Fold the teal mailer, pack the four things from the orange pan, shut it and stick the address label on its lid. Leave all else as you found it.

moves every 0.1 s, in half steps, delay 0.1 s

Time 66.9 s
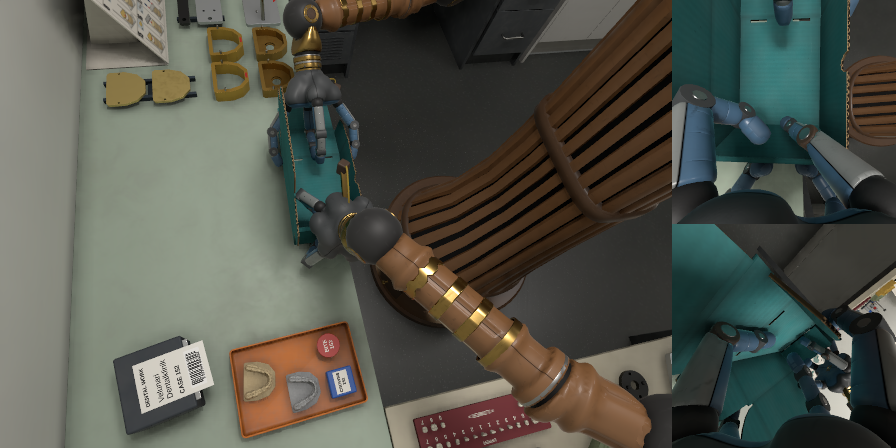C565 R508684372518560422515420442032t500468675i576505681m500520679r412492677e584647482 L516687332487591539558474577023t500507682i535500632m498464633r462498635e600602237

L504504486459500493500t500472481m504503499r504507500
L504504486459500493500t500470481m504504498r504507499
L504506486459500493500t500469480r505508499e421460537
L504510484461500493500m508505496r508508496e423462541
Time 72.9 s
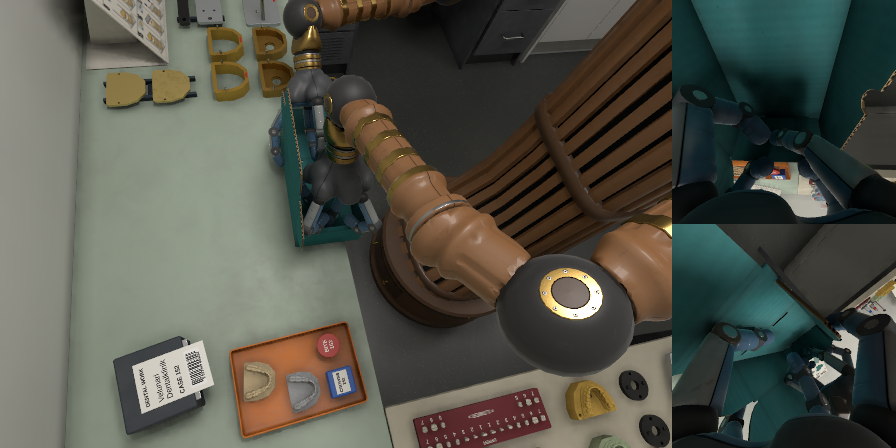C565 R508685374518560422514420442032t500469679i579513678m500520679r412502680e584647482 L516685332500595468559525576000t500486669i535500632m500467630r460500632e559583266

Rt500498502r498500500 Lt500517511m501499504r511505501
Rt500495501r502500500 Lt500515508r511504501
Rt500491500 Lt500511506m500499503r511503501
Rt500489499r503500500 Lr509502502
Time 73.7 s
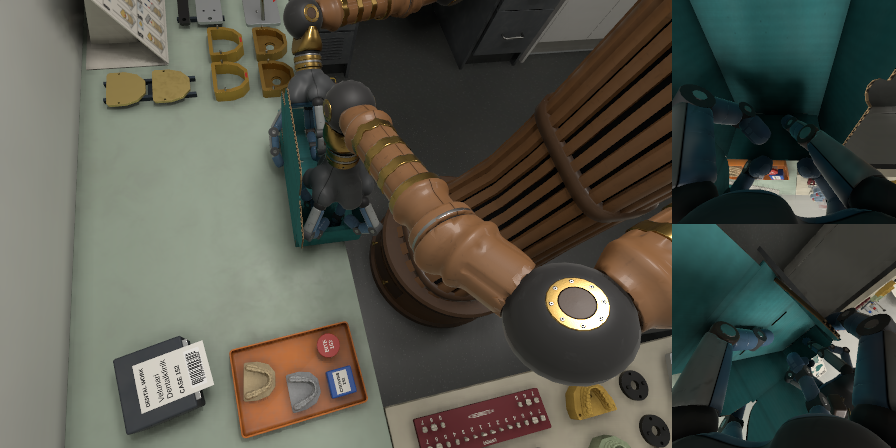C565 R508684373518560422515420442035t500466677i579513678m500520679r411502679e583647482 L517685330502595469558524578023t500508683i535500632m501466631r465502628e560583265

Rt500495505 Lt500495498r509500507
Rt500499504 Lt500496498m498499504r509499507
Rt500498504 Lt500493497r509499508
Lt500493496r509500507
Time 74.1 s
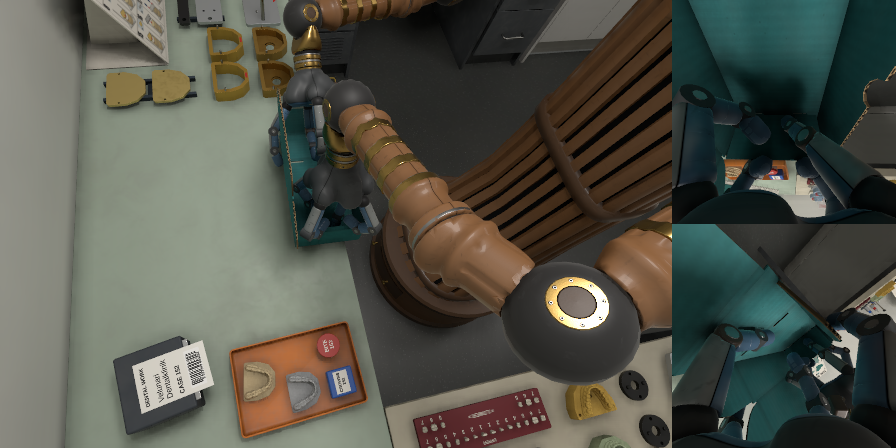C565 R508685374518559422514419443031t500470680i579513678m500520679r410502679e584647482 L517685330502595469558524578023t500507682i535500632m500465632r466500629e560583265

Rt500493503r502499501 L497536492t500492496m499500503
Rt500490501r503498501 L497530494t500492496r508502508
Rt500489499 L497524496t500492496m500501503r507502508
Rt500490498r504499501 L494520497t500492496r506503509
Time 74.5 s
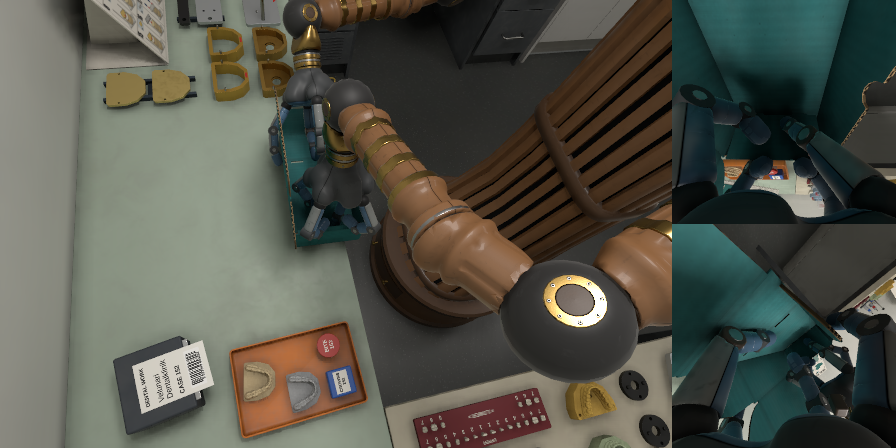C565 R508685374518558421514419443031t500469680i579513678m500520679r410501680e584648482 L517685330502595469558524578020t500505681i535500632m499465633r468499630e560583265

Rt500491497r505501500 L494516497t500493496m500501501
L494516499t500493496
L496518503t500493495m500500498
L496524502t500492495m501500497r504503506
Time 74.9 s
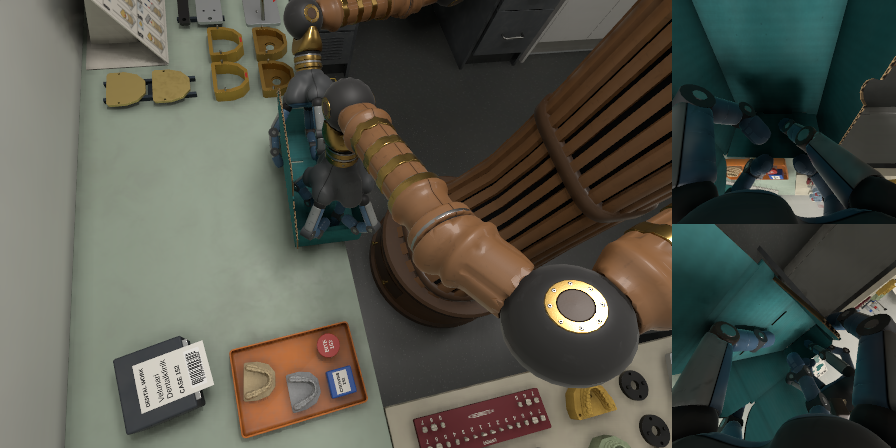C565 R508684372518560422514420442032t500469675i579513678m500520679r412500680e584647482 L517684331503595470558523578017t500502680i535500632m499466635r468499634e560583265

L497530496
L497536492t500494496r503504505
L497540490
L495540489501500506500r502505506
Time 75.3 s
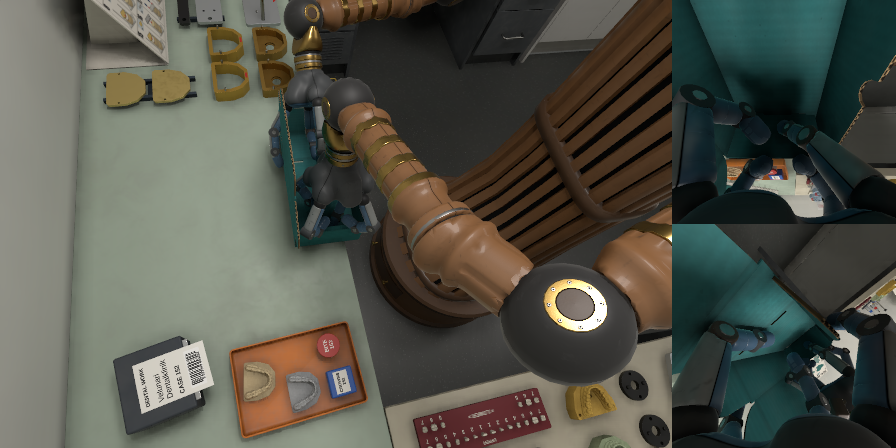C565 R508684373518560422514420442032t500468675i579513678m500520679r412500680e584647482 L517685331503595470558523578013t500498677i535500632m500466632r468498631e560584265

Lt500494497r502506507
Lr502506508
Lt500495498m500500501r502506508
Rt500500505i509490500r493500500 Lt500498499r501506509
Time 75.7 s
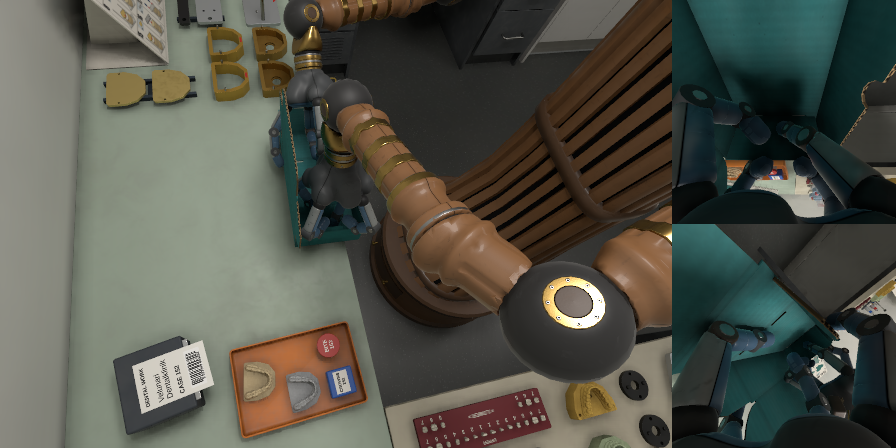C565 R508684373518560422514420442032t500469675i579513678m500520679r412500680e583647482 L517685330504595469558523578012t500497677i535500632m500466631r467499630e560584265

Rt500506503i511489500r491500499 Lt500499499
Rt500509502i510490500r490499498 Lt500499499m501499502r501507509
Rt500502503i507495500r492500499 Lt500499500
Rt500494504i505498500r495500500 Lt500499500r502507510
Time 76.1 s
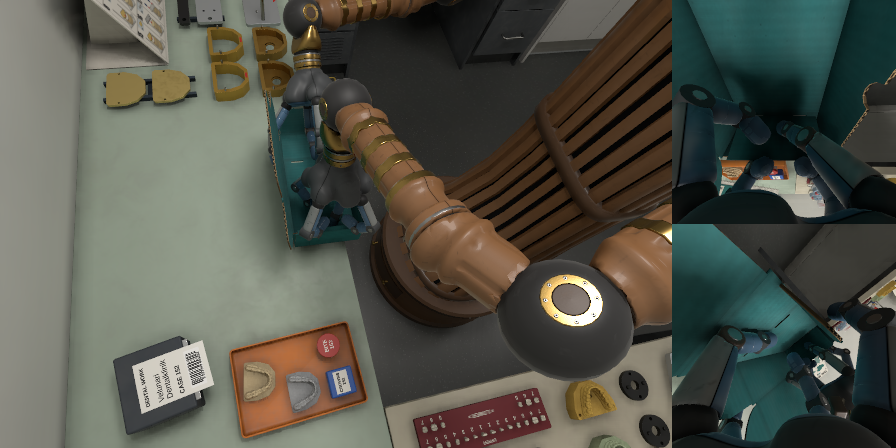C565 R508685374518559421514419442025t500476678i589501679m500520679r403500678e584648482 L517685331504595469559523578013t500498678i535500632m499466631r466499631e560584265

Rt500485504i505499501r497500501
Rt500487500i504500500r496500500
Rt500491498i505500501r496500500 Lt500500499m501499502
Rt500491497i505500500r495500499
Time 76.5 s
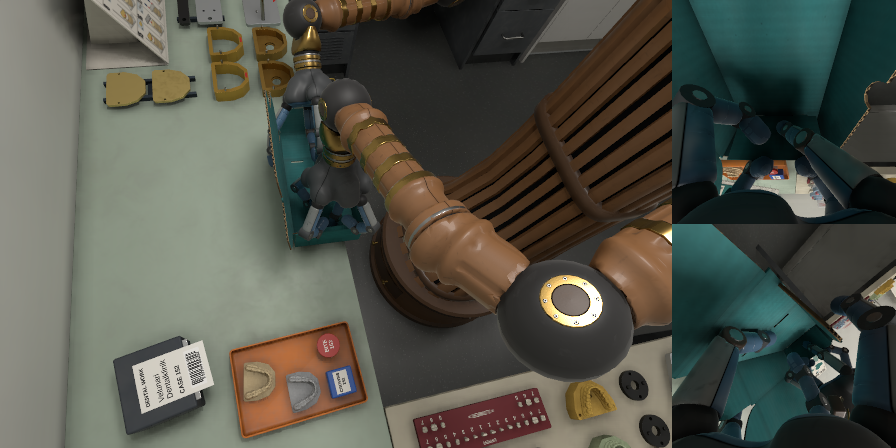C565 R508685373519558421514419443032t500469680i595500679m500520679r397500679e584648481 L516685330504595469559523578013t500498678i535500632m500466631r466500631e560584265

Rt500491497i505500500r495500499 Lm501499502r502506511
Rt500488500i506500499r495500499 Lt500499500
Rt500485504i506500499r496500499
R497514508t500485508i505500500r497500500 Lt500499500m501499502r501505512
